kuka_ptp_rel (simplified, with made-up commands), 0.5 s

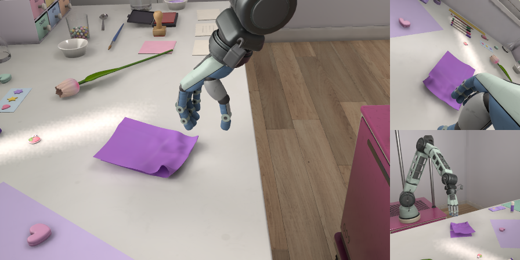R joints -80 21 -63 121 5 26 41, 752 137 816, -14 11 -98, 92 -36 -17, 47, tips 13 9 104, 17 69 105, 4 69 106, -11 70 102, -23 71 92. Camera 732 734 1182, 6 -84 -54, -100 -4 -4

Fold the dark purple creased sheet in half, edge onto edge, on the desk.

PTP_REL {A1 16.72, A2 -3.17, A3 13.71, A4 0.46, A5 1.86, A6 -8.44, A7 -17.04}
GRIP(38.9)
SET_thumb({thumb_x 0.1, thumb_y 1.3, thumb_z 0.0})
SET_index({index_x 0.0, index_y 0.5, index_z 0.0})
SET_middle({middle_x 0.0, middle_y 2.9, middle_z 0.2})
